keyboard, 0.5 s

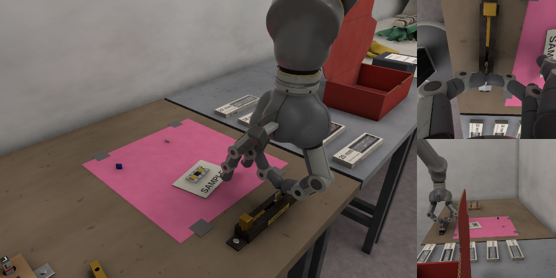R 122 339 435, 0 100 1, -72 -1 69, 0, tips 0 -13 157, 30 95 176, 0 9 159, -30 95 176. Base. Camera 379, 0 49 87, 100 0 0

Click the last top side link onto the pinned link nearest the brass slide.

> z12 thumb 0 -4 1 index 0 22 -13 middle 0 5 1 ring 0 22 -14
